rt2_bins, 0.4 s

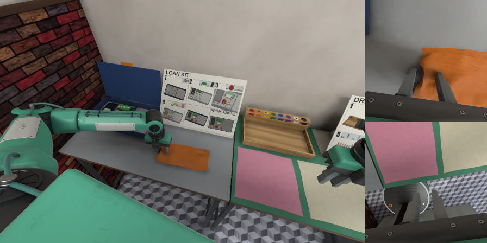R 450 -271 236, 0 0 -100, 13 -99 0, 22. L 465 293 13, 1 -5 -100, 21 -98 5, 38. Base. Head 24 46. Camera 127 32 658, 63 28 -73, 40 -92 0

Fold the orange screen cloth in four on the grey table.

0 128 128 128 128 128 128 204 129 123 127 128 128 128 167 128 128 128 128 128
